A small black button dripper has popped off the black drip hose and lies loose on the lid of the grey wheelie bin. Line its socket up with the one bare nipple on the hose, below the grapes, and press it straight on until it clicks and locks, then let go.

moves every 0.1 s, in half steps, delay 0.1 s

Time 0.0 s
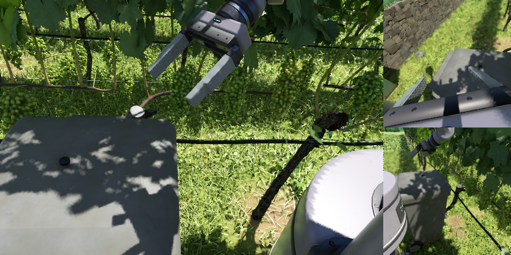C540 R496567352438557446439507579110e558466343

hold
R500504500
R500512500e500512500
R500522500e502522499
R500530500e500532497
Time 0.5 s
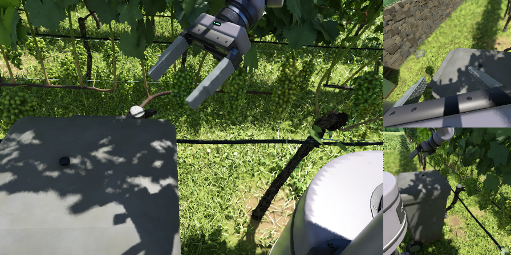C540 R496569352438557446439507579110e558467344

R500540500e500540500
R500550500e498546504
R500550500e497546505
R500544500e500542503
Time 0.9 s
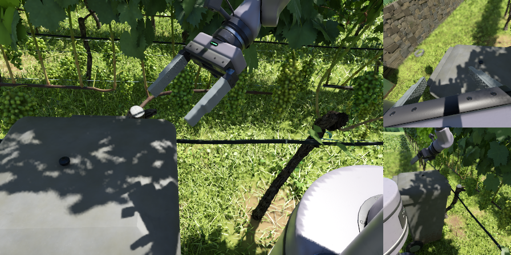C540 R496579352438557446439507579110e558476344

R500540500e500540500
R500540500e500540500
R500538500e502538499
R500538500e500538500
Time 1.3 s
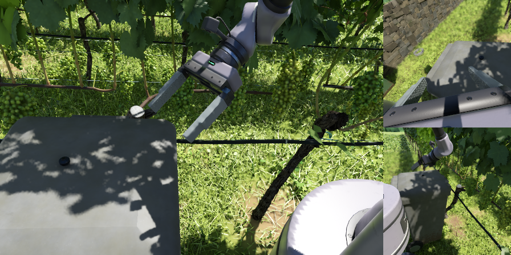C540 R496588352438557446439507579110e558485344

R500538500e500538500
R498540501e500540500
R500540500e500540500
R500538500e502538499
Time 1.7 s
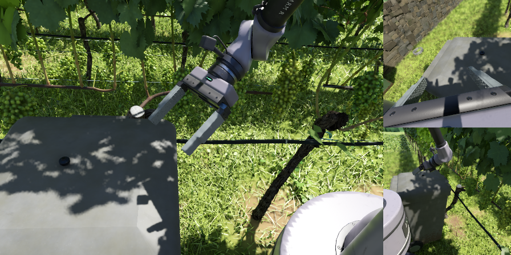C540 R496597352438557446439507579110e558494344

R500536500e502538499
R500538500e502538499
R500540500e500540500
R500540500e500540500
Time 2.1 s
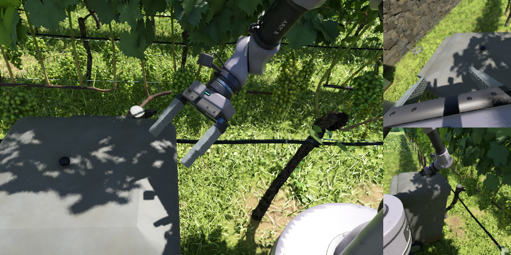C540 R496606352438557446439507579110e558503344

R500538500e500540500
R500540500e500540500
R500536500e500538497
R500528500e502534493
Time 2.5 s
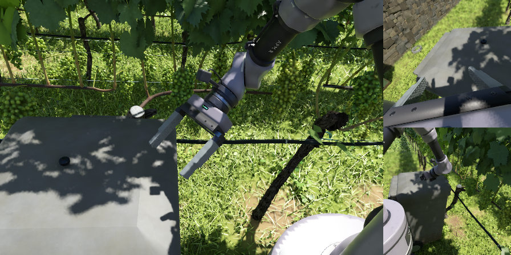C540 R496614352438557446439507579110e558512344

R500516500e503522495
R500506500
hold
hold
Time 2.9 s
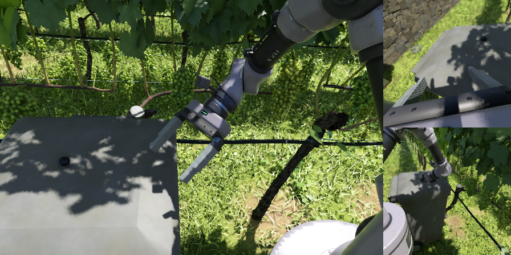C540 R496617352438557446439507579110e558516343

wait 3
R500500500
Re504506492
Re506512488
R500498500e508514484
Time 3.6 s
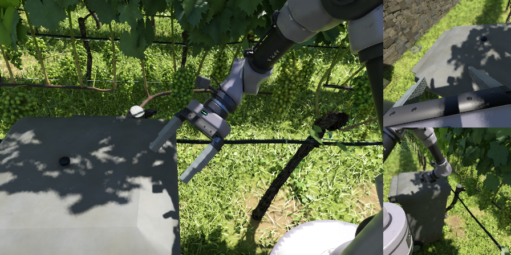C540 R496617352438557446439507579110e558517343

Re508516481
Re508520481
Re509522480
Re508524481
